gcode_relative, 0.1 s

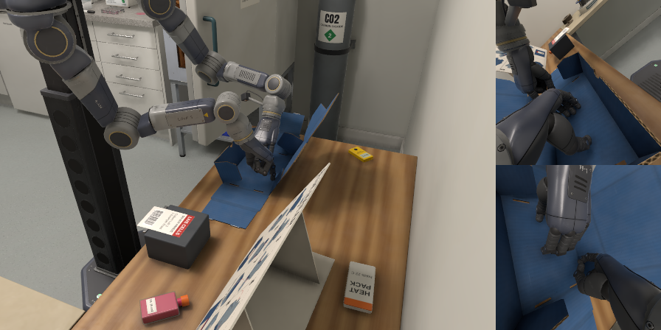R 487 7 837, -7 -27 -96, 78 58 -22, 0, tips 32 78 95, 29 110 121, 5 40 64, -10 37 59, -22 38 54. L 453 139 817, 1 0 -100, 0 100 0, 54, tips 16 -12 124, 21 -85 125, 4 -79 125, -12 -81 122, -28 -83 109. Base. Camera 841 -853 1507, -33 76 -56, 92 39 -1

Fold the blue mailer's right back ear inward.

T1 M100 (index) -0.4 -1.0 0.8
T2 G91 G1 X0.0 Y0.0 Z0.0 A0.0 B0.0 C0.0 S38.9
